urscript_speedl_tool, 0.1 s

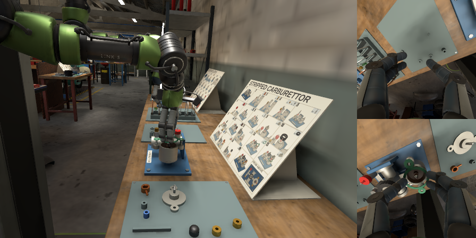R -14 223 585, -4 100 -1, -21 -2 -98, 38, tips 0 -28 145, 12 28 146, -12 28 147. L -50 186 878, 14 97 19, -56 23 -79, 40, tips 0 29 146, 12 -28 146, -12 -28 146. Base. Camera 331, 2 28 96, 100 -6 0

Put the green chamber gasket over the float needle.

speedl(in_tool([-0.003, -0.007, 0.025, 0.00, 0.00, 0.00]), a=5) # right
rq_move(208) # right
set_thumb([0.000, 0.000, 0.000]) # right
set_index([0.000, 0.000, 0.000]) # right
set_middle([0.000, 0.000, 0.000]) # right
speedl(in_tool([0.000, 0.000, 0.000, 0.00, 0.00, 0.00]), a=5) # left
rq_move(174) # left
set_thumb([0.000, 0.000, 0.000]) # left
set_index([0.000, 0.000, 0.000]) # left
set_middle([0.000, 0.000, 0.000]) # left
set_base([0.000, 0.000, 0.00])
